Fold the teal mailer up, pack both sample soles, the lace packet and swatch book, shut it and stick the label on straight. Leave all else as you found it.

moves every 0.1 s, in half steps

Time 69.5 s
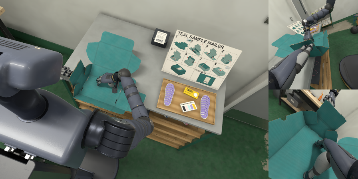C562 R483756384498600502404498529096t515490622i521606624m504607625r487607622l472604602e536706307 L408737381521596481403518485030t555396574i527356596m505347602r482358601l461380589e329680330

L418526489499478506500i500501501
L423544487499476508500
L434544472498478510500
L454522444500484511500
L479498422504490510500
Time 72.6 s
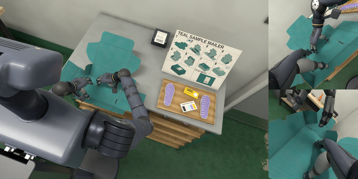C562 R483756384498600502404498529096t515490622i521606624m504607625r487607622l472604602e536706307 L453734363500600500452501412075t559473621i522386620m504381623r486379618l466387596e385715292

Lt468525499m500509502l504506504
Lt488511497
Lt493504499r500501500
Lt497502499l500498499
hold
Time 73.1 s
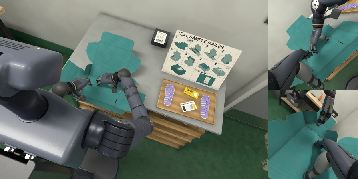C562 R483756384498600502404498529096t515490622i521606624m504607625r487607622l472604602e536706307 L453734363500600500452501412096t516511623i521394624m504394625r487393621l472398603e385715292

hold
Rm502491502
hold
Rm502491503
hold
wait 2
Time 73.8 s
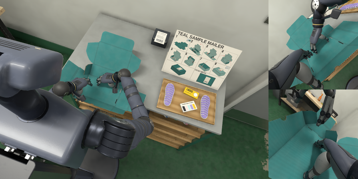C562 R483756384498600502404497529096t516490622i521606624m504607626r487607622l472604602e536706307 L453734363500600500452501412096t515512623i521394624m504394625r487393621l472396602e385715292

hold
hold
Rm501491502
hold
hold
hold
Rm501490501
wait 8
Rm501490502
hold
hold
hold
hold
Rm501490503
hold
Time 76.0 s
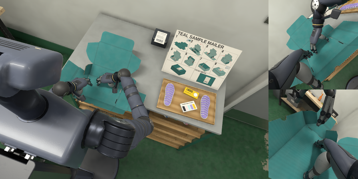C562 R483756384498600502404497529096t515490622i521606624m504606625r487607622l472604602e536706307 L453734363500600500452501412096t515512623i521394624m504394625r487393621l472396602e385715292

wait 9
Rt501502500
hold
Rm501491501
hold
hold
hold
hold
hold
Rm502490502
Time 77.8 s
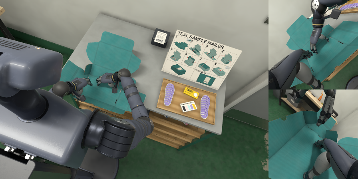C562 R483756384498600502404498529096t516489622i521606624m504606625r487607622l472604602e536706307 L453734363500600500452501412096t515512623i521394624m504394625r487393621l472396602e385715292

Rm502490503
hold
hold
hold
Rm501490502
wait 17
Rm500491502
hold
hold
L499514493499494502500e484496497
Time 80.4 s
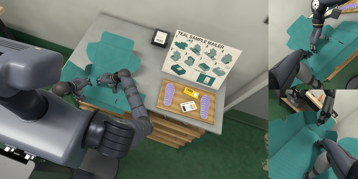C562 R483756384498600502404497529096t515489622i521606624m504606625r487607622l472604602e536706307 L453734363500600500452501412096t515512623i521394624m504394625r487393621l472396602e385715292

L496526485499488502500e468494497
L494536484500488500500e462494501
Rm501491501 L497544488500492500500e461494510
L499556493500496500500e462494517
L500562500e472496510
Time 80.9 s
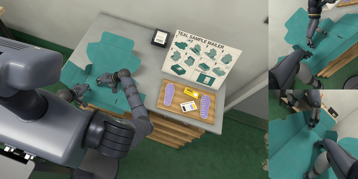C562 R483756384498600502404497529096t515489622i521606624m504606625r487607622l472604602e536706307 L452745359499600501460500408096t515512623i521394624m504394625r487393621l472396602e375713294

L502556505e488498503
L504544510e498500506
Rm502491502 L509522525e507506520
Rm502491503 L512502538e509512541
L514486539e512512544
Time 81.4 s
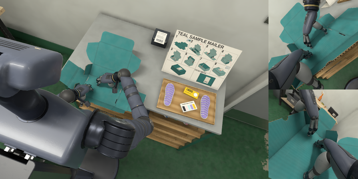C562 R483756384498600502404498529096t515490622i521606624m504607625r487607622l472604602e536706307 L454753364500600501460501408096t515514622i521394624m504394626r487393621l472396602e375714299

Rt502502501 L512478538
L512480542
L513488545t500497501
L513496536
Rm501491502 L508504523
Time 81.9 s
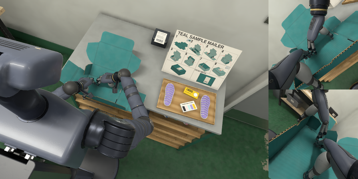C562 R483756384498600502404497529096t516489622i521606624m504606625r487607622l472604602e536706307 L457750374500600501460500408096t515513623i521394624m504394626r487393621l472396602e380717308

L501518503
L497528488t500497501
L494532484
L496528490t500498500
L498526495
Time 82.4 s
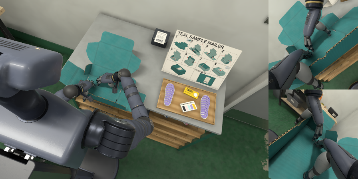C562 R483756384498600502404497529096t516490622i521606624m504606625r487607622l472604602e536706307 L456756371500600501460501408096t515510623i521394624m504394625r487393621l472396602e378716305

R506520492 L500526500
R519502486495502496500 L499522502t500499500
R535482480 Lt500498500
R548466479497504497500t500499501 L500520500t500498500
R556460476498506499500t498498501m500504499 Lm500499501
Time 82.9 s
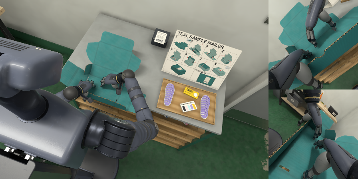C562 R491751379500600501405499531096t517490623i521606624m505598627r487607622l472604602e541705303 L456756371501600504460504408096t515508623i521394624m504395624r487393621l472396602e378716304

R569464466499506502500t498497500m499508498
R584468455499506506500e552482435
R596470448501506507500m499504499 Lm500498501
R600474443501508507500 Lm500498502
R592480442499510506500 Lm501498502
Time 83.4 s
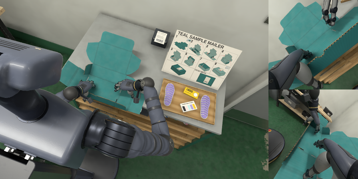C562 R515742365494600503408494538096t515488623i521606624m504606625r487607622l472604602e557699284 L456756371501600504460504408096t515509623i521394624m503395625r487393621l472396602e378716304

R582484439498514504500
R574486429495520502500 Lm501497501
R570486417488524503500
R565488404482530506500
R558490399480534507500e529416397 Lm501496501
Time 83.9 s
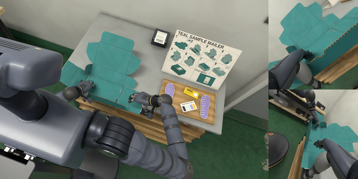C562 R534737341490599496419495559096t515488623i521606624m504606625r487607622l472604602e568683258 L456756371501600505460505408096t515508623i521394624m504395625r487393621l472396602e378716304

R544492401478534506500e527402411
R531494411480532507500e511416424
R523496416480532507500e474464419
R512498410475534509500e449490411
R498502408474536511500e441492414
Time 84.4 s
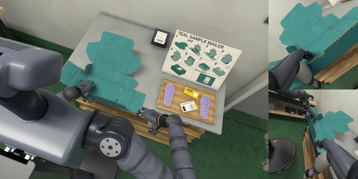C562 R540735315479596481442503581096t515488623i521606624m504606625r487607622l472604602e565667233 L456756371501600505460505408096t515508623i521394624m504393625r487393621l472396602e378716304

R478510419476536511500e423514421
R451520431476536516500e399544431
R423534445476536520500e401542442
R424536463481530518500e430522461
R459520485490514509500e468506482
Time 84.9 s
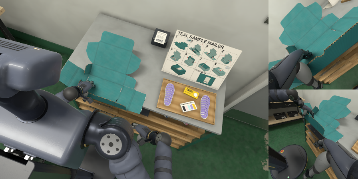C562 R525741299460588474467512594096t515488623i521606624m504606625r487607622l472604602e543673216 L456756371501600505460505408096t515508623i521394624m504393625r487393621l472396602e378716304

hold
hold
hold
Lt501500500m501499501
hold
R501502507 Lm501500501
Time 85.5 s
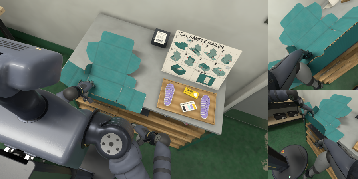C562 R523741299458587473468514594096t515488623i521606624m504606625r487607622l472604602e542673216 L456756371501600505460505408096t516508623i521394624m504392625r487393621l472396602e378716304

hold
Lm501501501
Lt499499501m501501502
Lt499499500m501502502
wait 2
Rt501501500
Rt522513503i501509496m500505499r500501500 Lm501503501
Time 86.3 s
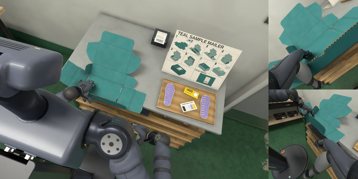C562 R524741299459587473468514594096t516489623i521606624m504606625r487607622l472604602e542674216 L456756371501600505460505408096t516508623i521394624m504392625r487393621l472396602e378716304

Rt551543495i503523488m500517497r499509496l498503498
Rt557572476i505530481m500532489r498516493l495505496
Rt530588457i504524481m501537481r496531481l492512490
Rt492574457i503513487m501524485r496523485l490517484 Lm501504502
Ri501505494m500511491r498513489l492516484
